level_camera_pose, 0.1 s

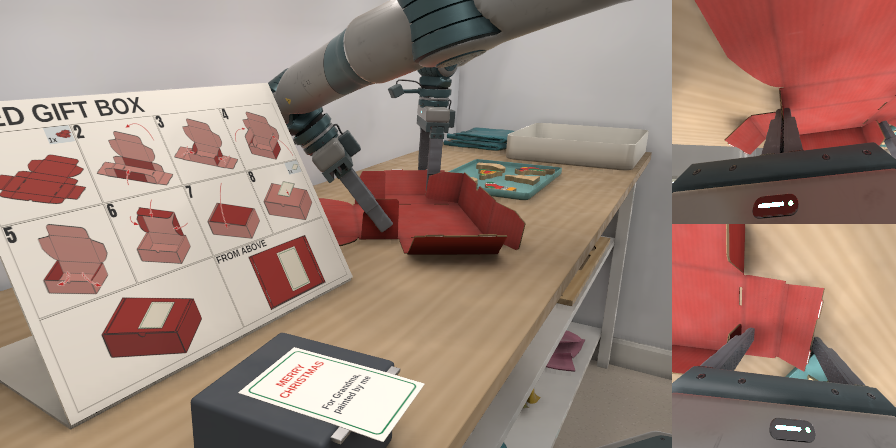R 200 285 1263, -3 100 0, -2 0 100, 108. L 79 283 953, 60 80 1, -2 0 100, 2. Base. Camera 315, 0 29 96, 100 0 0
R550571566497600500498500600108 L520571488560580501498500600002 B500500500

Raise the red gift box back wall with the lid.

L521570488552586500498501600000
